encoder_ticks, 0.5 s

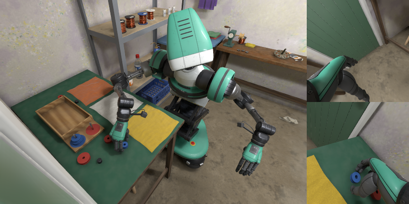R joints 94 35 -64 100 53 -79 41, 644 -69 795, 0 0 -100, 96 28 0, 48, tips 15 15 124, 23 78 125, 7 78 126, -10 41 66, -21 39 60. L joints -27 19 63 137 68 -75 -20, 311 459 685, 0 0 -100, -100 0 0, 96, tips 15 12 123, 21 -106 124, 4 -106 125, -13 -107 122, -28 -104 102. Torso joints 77. Base. Camera 895 311 1488, -59 -44 -68, -59 81 -1
3114,2449,1324,3180,2651,1144,2516,48,15,15,124,23,78,125,7,78,126,-10,41,66,-21,39,60,1736,2267,2763,3612,2821,1189,1824,96,15,12,123,21,-106,124,4,-106,125,-13,-107,122,-28,-104,102,77,0,0,2048

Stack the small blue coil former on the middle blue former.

3114,2448,1324,3179,2652,1144,2515,13,15,30,124,24,64,125,6,65,125,-10,41,66,-21,39,59,1736,2267,2763,3612,2821,1189,1824,96,15,12,123,21,-106,124,4,-106,125,-13,-107,122,-28,-104,102,77,0,0,2048
